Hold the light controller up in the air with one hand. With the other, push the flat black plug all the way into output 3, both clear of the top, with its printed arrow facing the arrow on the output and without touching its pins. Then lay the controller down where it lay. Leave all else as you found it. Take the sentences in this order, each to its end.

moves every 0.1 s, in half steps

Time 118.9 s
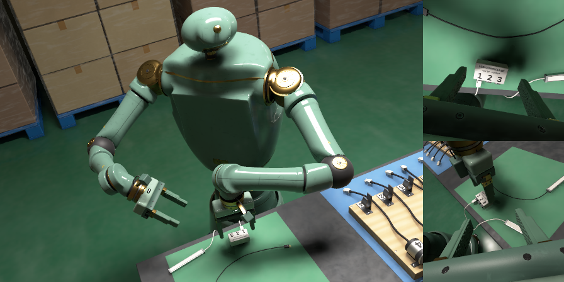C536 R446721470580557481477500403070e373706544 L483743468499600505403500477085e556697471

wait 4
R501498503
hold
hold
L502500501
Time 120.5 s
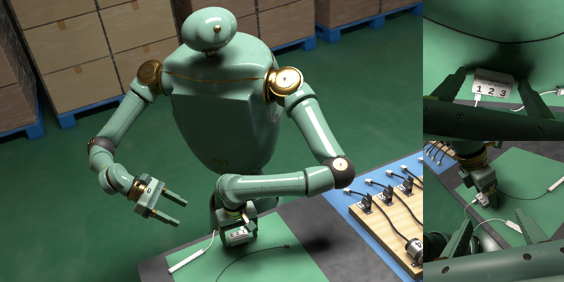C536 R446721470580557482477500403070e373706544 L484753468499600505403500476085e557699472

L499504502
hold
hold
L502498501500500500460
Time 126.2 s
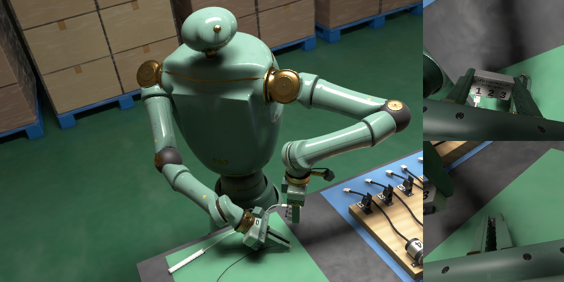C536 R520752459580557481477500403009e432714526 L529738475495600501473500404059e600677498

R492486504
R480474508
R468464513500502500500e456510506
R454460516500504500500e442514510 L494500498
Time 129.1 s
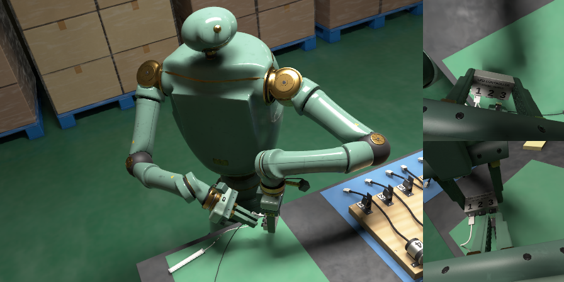C536 R499736467582552475472499404009e405719533 L511738468496600500469499405059e583692484

R502502501499500497500
R502500501
hold
R502498501
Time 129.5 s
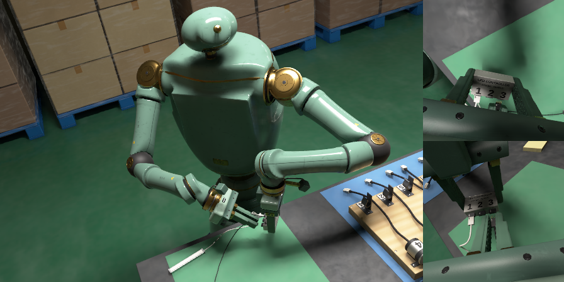C536 R499736467582551475472499404009e405720533 L511738468496600500469499405059e583692484

hold
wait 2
R500500500502500501500
R502500501
R504500501501502503500
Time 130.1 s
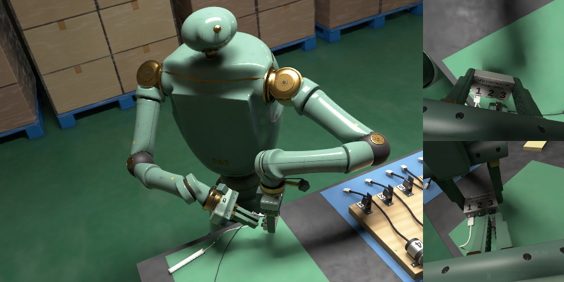C536 R499736467582552475472500404009e406720533 L511738468496600500469499405059e583692484

R504498499
R504498499500500500500
hold
R504498499
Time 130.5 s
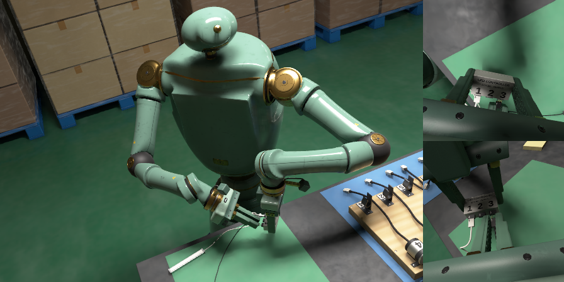C536 R500736467581552475471500404009e406719533 L511738468496600500470499405059e583692484

R509498499
R511498498
R513498498499500497500
hold
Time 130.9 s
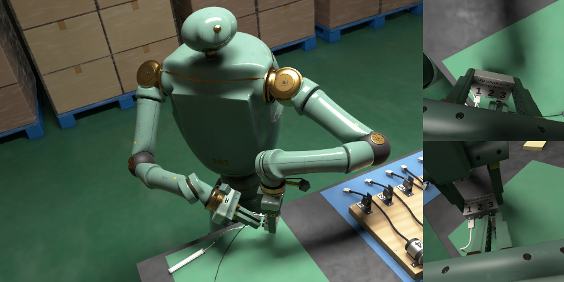C536 R501736467581553475471500404009e407719532 L512738467497600500470499405059e583692484

R509498499
hold
hold
R504498501503500499500
R499498504505500497500
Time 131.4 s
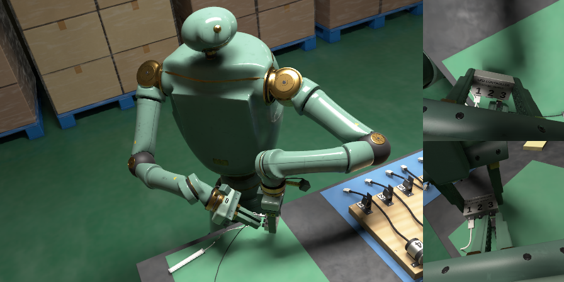C536 R501736467582553476471501404009e407719532 L512738468496600500470499405059e583692484

hold
hold
R509498499
R511498498501500498500
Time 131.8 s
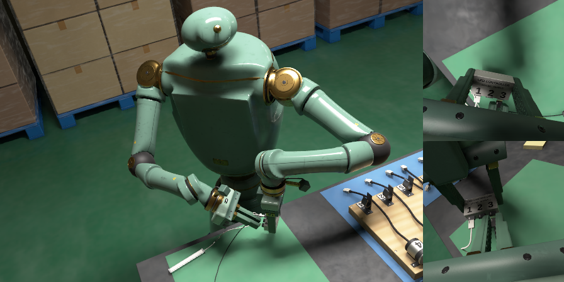C536 R501736467582552476471502404009e407719532 L512738467497600500470499405059e583692484

R511498499
hold
R508498501
hold
R508498501498500499500
R504498501494500500500
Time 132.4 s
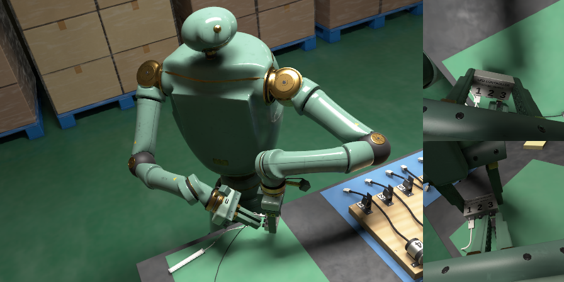C536 R501736466582552476471502404009e407719532 L512738467497600500470499405059e583692484

R499498502489500502500
hold
hold
R508498501
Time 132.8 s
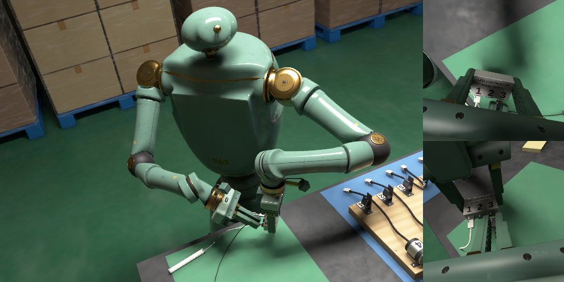C536 R500736467581552474471497404009e406719533 L511738468496600500470499405059e583692484

R511498499
R511498499
hold
hold
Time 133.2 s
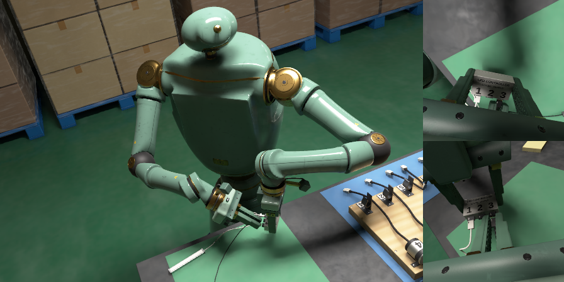C536 R501736466581553474471497404009e407719532 L512738467497600500470499405059e583692484

hold
R509498499499498497500
R511498499
R513498498499500497500
R513498498
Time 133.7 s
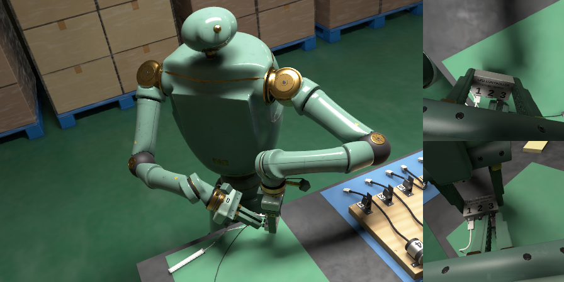C536 R502736466581552474471497404009e408719532 L512738467497600500470499404059e584692484

hold
hold
R504498501
R501498503
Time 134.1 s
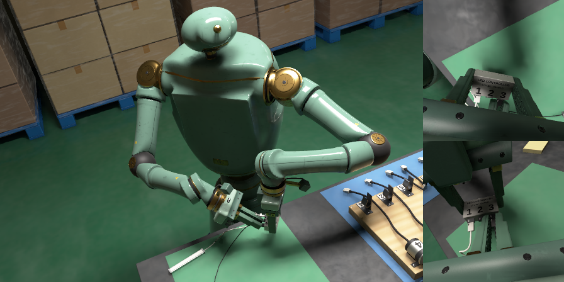C536 R502736466581552474471497404009e408719532 L512738467497600500470499405059e583692484

R497498503
R495498503500500500500
hold
R499500502
R499500502
hold
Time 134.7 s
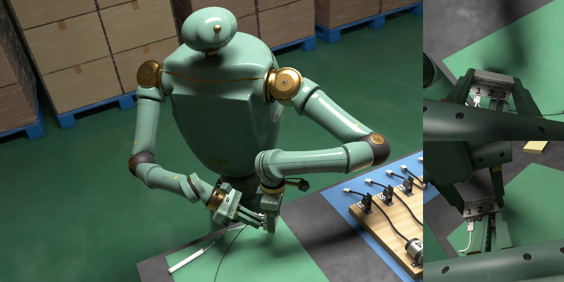C536 R501736467581552474471497404009e407719532 L511738468496600500469499405059e583692484

R499498502500500500517
hold
hold
R500500500
R497498501
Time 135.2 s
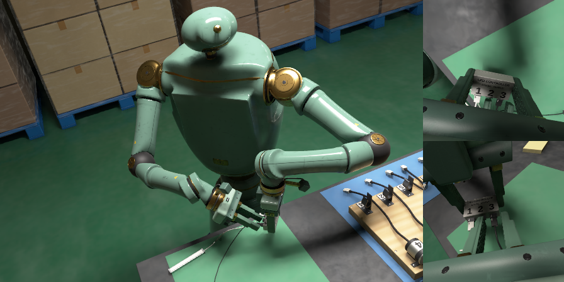C536 R501736467581552474471497404026e407719532 L511738468496600500469499405059e583692484

R492494504
R484488505 L497500501500502500500
R465482509 L491502501500508500500
R447476512 L483504501500518500500
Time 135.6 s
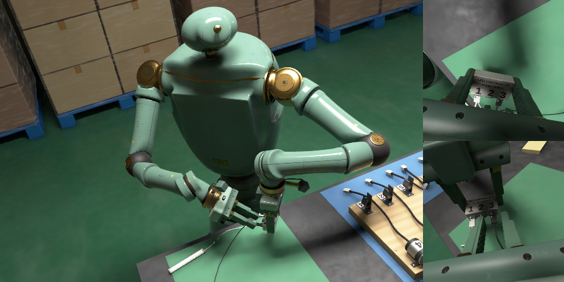C536 R497734468581552474471497404026e403719533 L510738468496600500467499406059e583693483

R428472514e445496519 L470506501501532498500
R415470514 L458510501501546498500
R408472511 L449514500500556500500
R406472510 L445516500500560500500
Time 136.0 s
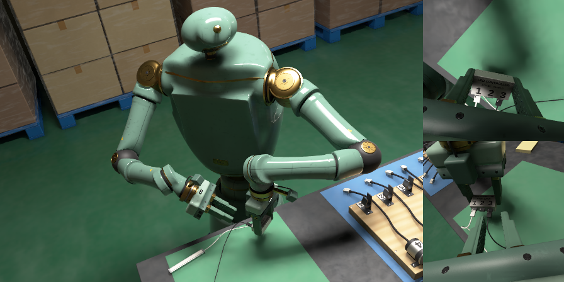C536 R480728470581552473471497404026e390717538 L502741468497600502439500420059e575694478

R403474512 L442516502500562500500
R403474512 L442516502500562500500
R408474511 L445518500500560500500
R418476511 L451520500500554500500
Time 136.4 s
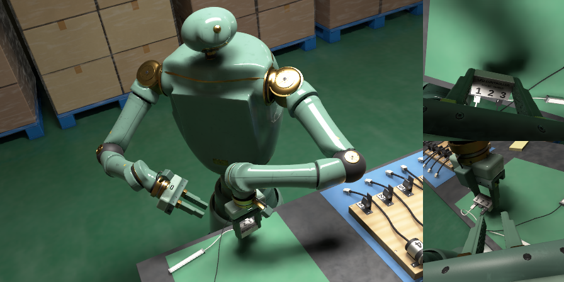C536 R460723473581552473471497404026e377713545 L490745468499600504411501455059e563695473

R438482509 L464526501499542502500
R460488506 L477530501499526502500
R482494502 L489532502500512500500
L496526501500504500500
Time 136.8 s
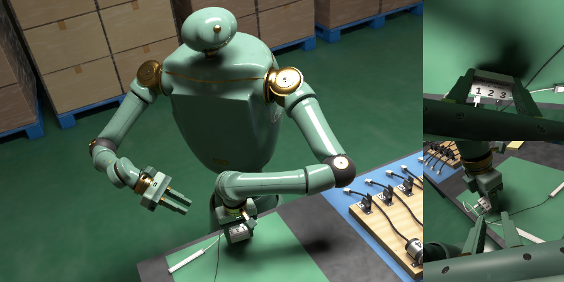C536 R451720474581552474471497404026e372710549 L484751468499600505403500476059e557698471

L500516500
L502508501
L502504501
hold
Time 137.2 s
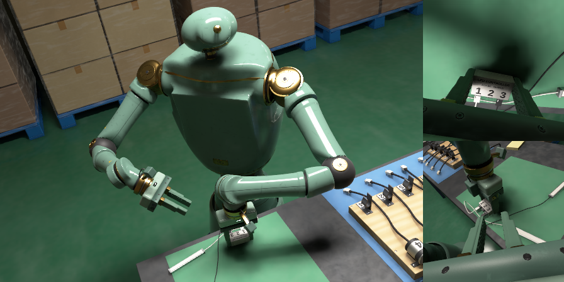C536 R451720474581552474471497404026e372710549 L484754468499600505403500476059e557699472

hold
L500500500500500500519
hold
hold
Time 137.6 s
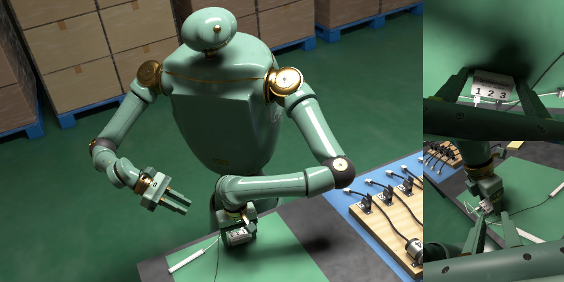C536 R451720474581552474471497404026e372710549 L484754468499600505403500476078e557699472

hold
L501492503
L502482501
L509466499
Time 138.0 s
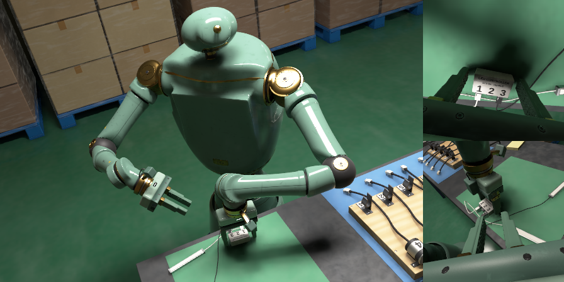C536 R451720474581552474471497404026e372710549 L485752468499600505403500476078e557698472

L520448498
L534434499
L547430499
L547442499
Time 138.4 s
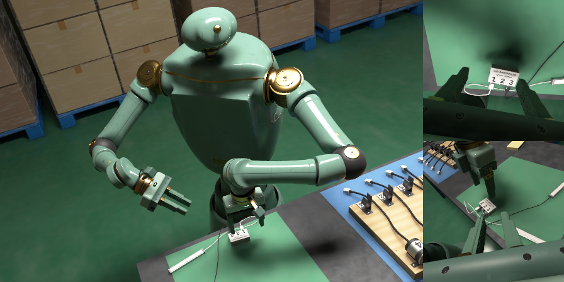C536 R451720474581552474471497404026e372710549 L492738467498600505403500476078e564691471

L536458499
L521476501
L508490501
L502498501
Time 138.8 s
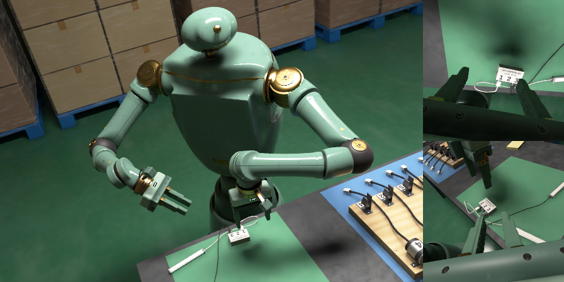C536 R451720474581552474471497404026e372710549 L496734467499600505403500476078e568687472

hold
hold
hold
hold
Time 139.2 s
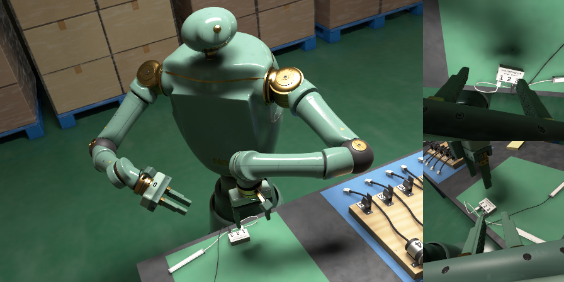C536 R451720474581552474471497404026e372710549 L496734467499600505403500476078e568687472

hold
hold
hold
hold
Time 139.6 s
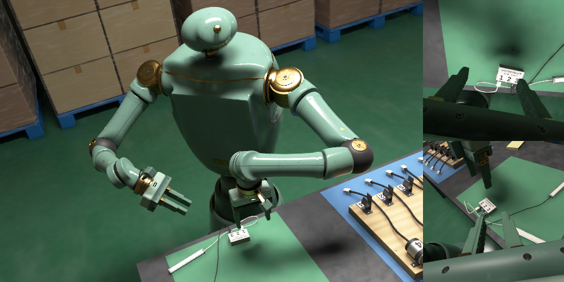C536 R451720474581552474471497404026e372710549 L496734467499600505403500476078e568687472

done
